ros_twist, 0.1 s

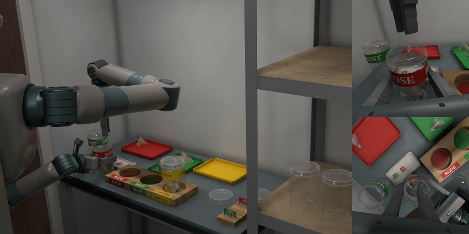R 589 -220 180, 1 -1 -100, -99 -11 -1, 34. L 574 -208 71, 90 -34 -27, -35 -94 1, 79. Base. Camera -1295 -773 871, 94 13 -32, 12 -99 -6

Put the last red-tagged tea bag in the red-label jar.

right_twist: {linear: {x: 0.255, y: -0.090, z: -0.061}, angular: {x: -0.11, y: -0.12, z: 0.93}}
right_gripper: {position: 0.037}
left_twist: {linear: {x: 0.000, y: 0.000, z: 0.000}, angular: {x: 0.00, y: 0.00, z: 0.00}}
left_gripper: {position: 0.065}
cmd_vel: {linear: {x: 0.000, y: 0.000}, angular: {z: 0.00}}
